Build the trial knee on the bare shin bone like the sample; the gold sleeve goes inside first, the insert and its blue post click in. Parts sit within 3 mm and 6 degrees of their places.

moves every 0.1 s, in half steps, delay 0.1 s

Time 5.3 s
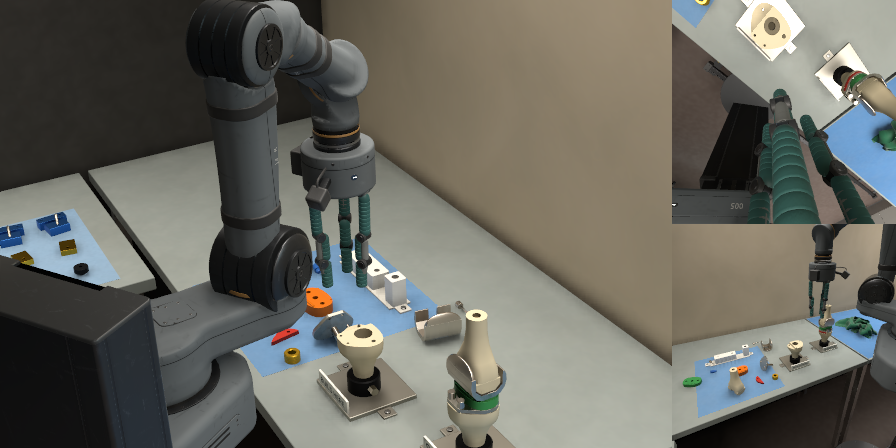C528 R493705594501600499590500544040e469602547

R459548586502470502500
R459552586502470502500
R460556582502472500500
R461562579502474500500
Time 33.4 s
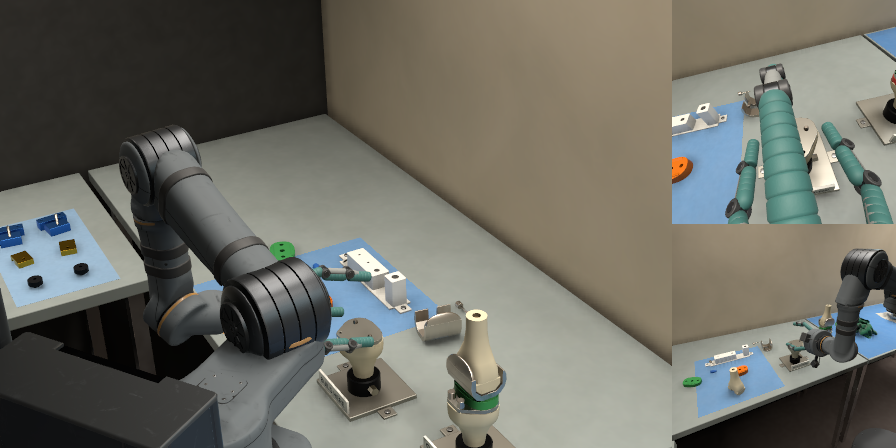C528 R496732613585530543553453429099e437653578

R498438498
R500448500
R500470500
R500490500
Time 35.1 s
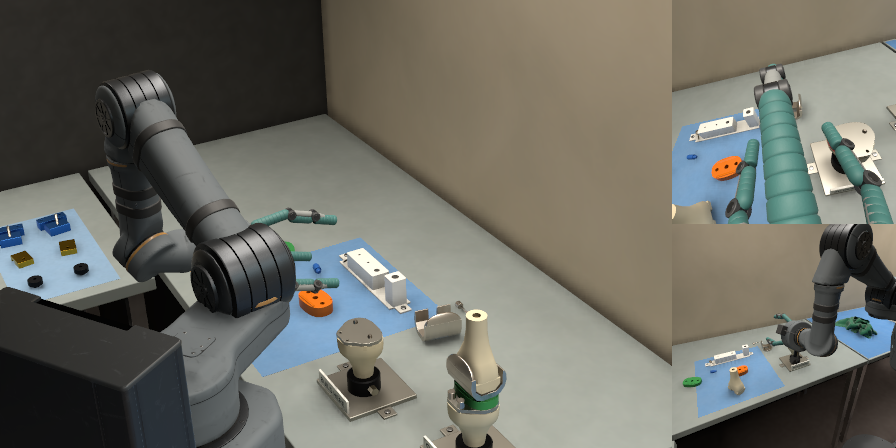C528 R483720638585530543553453429099e427640598

B537557500
B537556500
B535553500
B533549500
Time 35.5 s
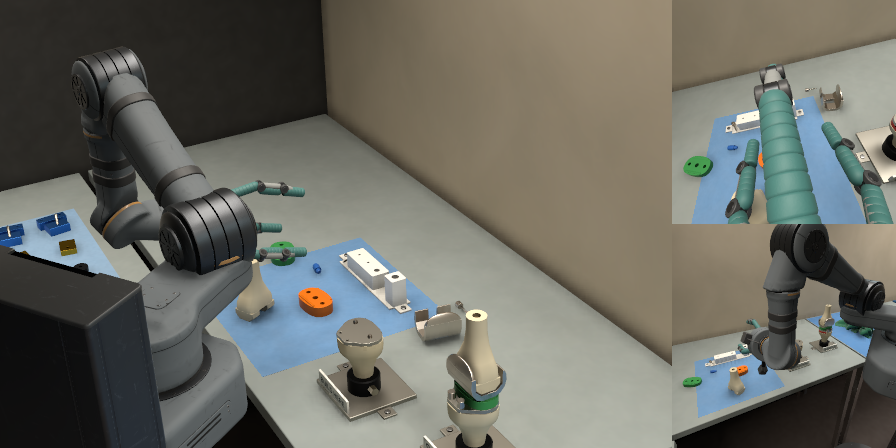C528 R470720664585530543552453429099e414640624

B529544500
B525538500
B520531500
B514523500
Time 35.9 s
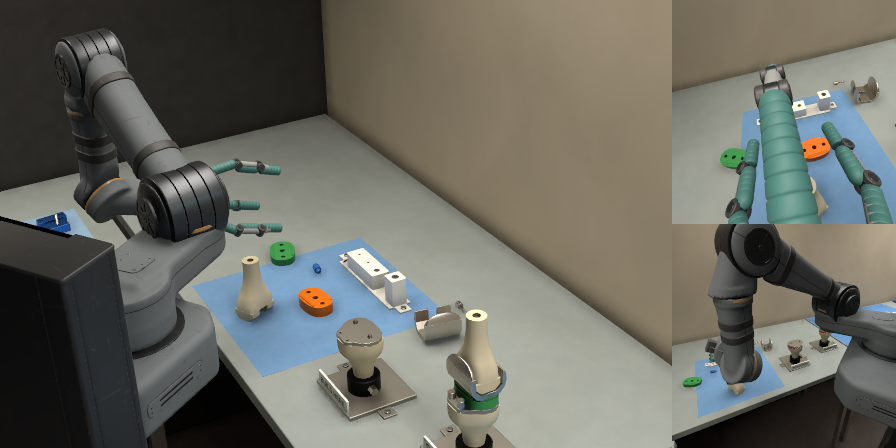C528 R460720685585530543552453429099e404640645

B509513500
B504505500
hold
hold
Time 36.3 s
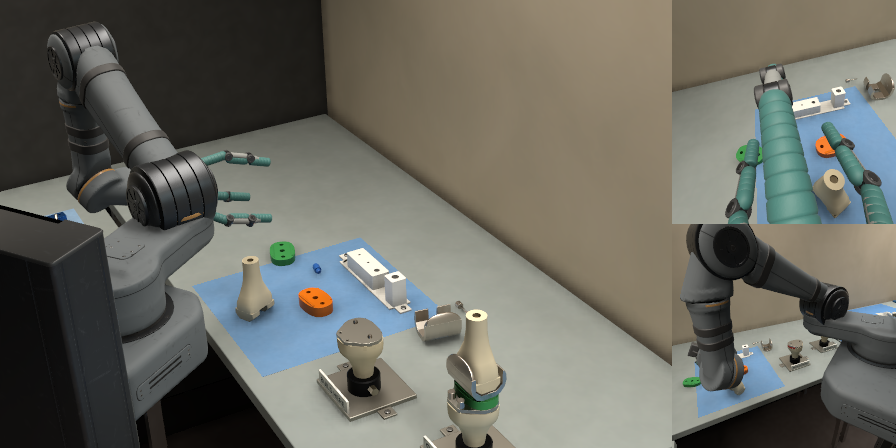C528 R456720693585530543552453429099e400640653

hold
hold
hold
hold
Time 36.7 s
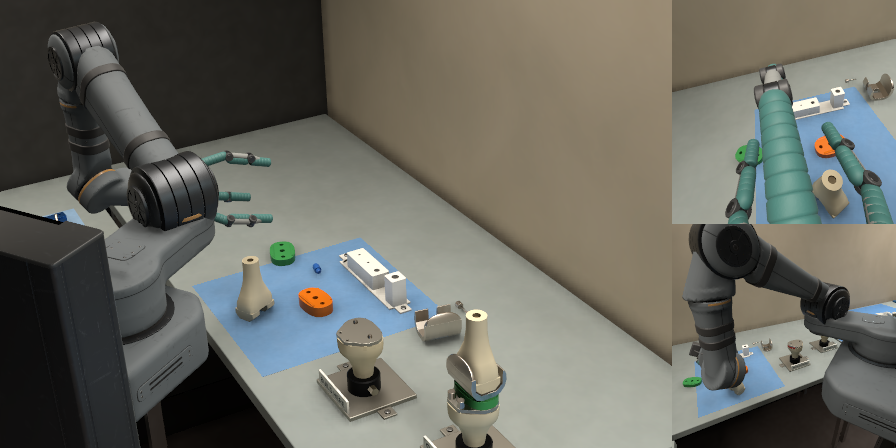C528 R456720692585530543552453429099e400640652

R500496500
R502476502
R505454503500500500460
R514430509500500502460
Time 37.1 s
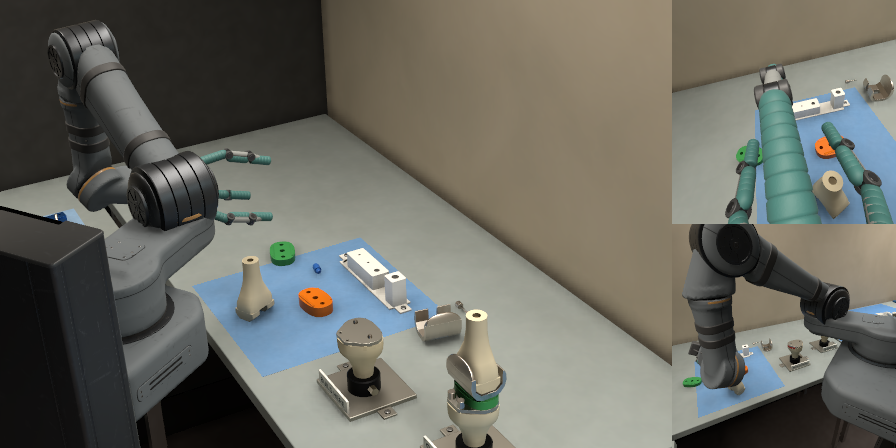C528 R457718692585530543552453429099e401638652

R526416517498500502460
R547420529495500507460
R562436542494500511460
R574462550492502520460
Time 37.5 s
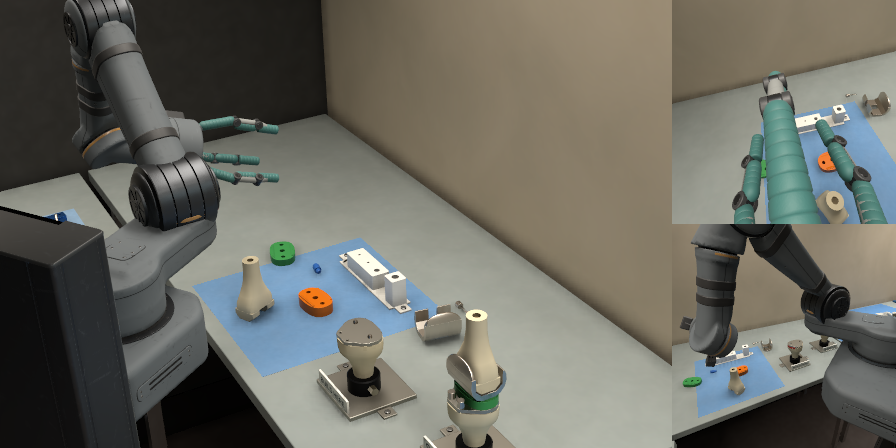C528 R462702696584534542554454430078e412623644

R578488551487500527460
R571510549486498531460
R562528542485500534460
R553544538485500534465
